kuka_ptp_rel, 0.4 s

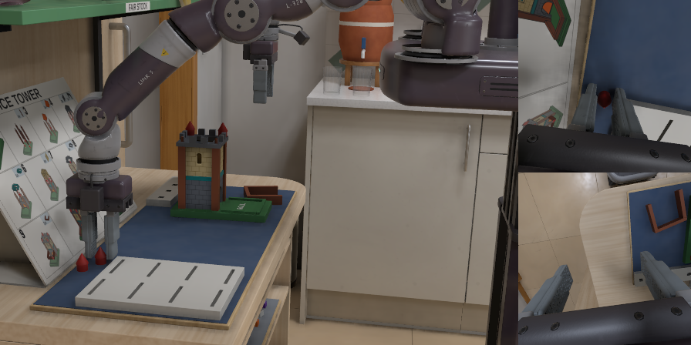R joints 10 14 50 86 0 30 -12, 420 -255 209, 0 0 -100, -3 100 0, 94. L joints 15 86 10 37 0 47 77, 576 331 30, 0 0 -100, -100 -5 0, 24. Torso joints 894. Base. Camera 112 1452 467, 18 -95 -25, -98 -19 2

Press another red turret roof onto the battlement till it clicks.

L: PTP_REL {A1 0.11, A2 0.69, A3 -0.19, A4 -0.50, A5 0.38, A6 -0.06, A7 -0.38}
